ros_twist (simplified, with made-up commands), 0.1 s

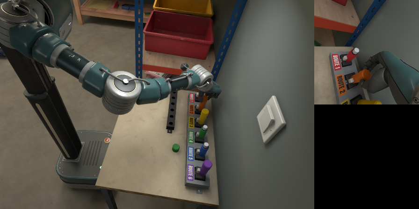R 699 -44 130, 3 0 -100, 78 63 2, 23, tips 15 26 124, 23 63 125, 6 63 125, -10 43 56, -22 42 51. Base. Camera 443 -678 786, 4 66 -75, 100 2 7

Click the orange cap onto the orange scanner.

twist: {linear: {x: -0.001, y: 0.003, z: -0.054}, angular: {x: 0.00, y: 0.00, z: 0.00}}
gripper: {position: 0.008}
thumb: {thumb_x: 0.000, thumb_y: 0.000, thumb_z: 0.000}
index: {index_x: 0.000, index_y: 0.000, index_z: 0.000}
middle: {middle_x: 0.000, middle_y: 0.000, middle_z: 0.000}
ring: {ring_x: 0.000, ring_y: 0.000, ring_z: 0.000}
little: {little_x: 0.000, little_y: 0.000, little_z: 0.000}
cmd_vel: {linear: {x: 0.000, y: 0.000}, angular: {z: -0.01}}
